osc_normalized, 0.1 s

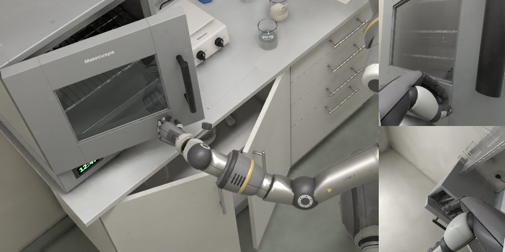R 372 -265 1478, 27 96 3, 96 -27 -9, 81, tips 13 -10 103, 18 89 104, 3 90 105, -11 90 102, -24 88 86. L 810 45 1100, 10 -84 -53, -91 14 -39, 10, tips 13 -28 104, 18 -50 105, 3 -51 105, -10 -52 102, -23 -53 92. Camera 486 1172 2532, 15 -60 -78, -99 -7 -13

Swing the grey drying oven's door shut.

[0.000, 0.000, 0.000, 0.000, 0.000, 0.000, -1.00, 0.000, 0.000, 0.000, 0.000, 0.000, 0.000, 0.000, 0.000, 0.000, 0.000, 0.000, 0.000, 0.000, 0.000, 0.000, 0.035, -0.086, -0.002, -0.001, 0.000, 0.045, 0.73, 0.000, 0.000, 0.000, 0.000, 0.000, 0.000, 0.000, 0.000, 0.000, 0.000, 0.000, 0.000, 0.000, 0.000, 0.000]
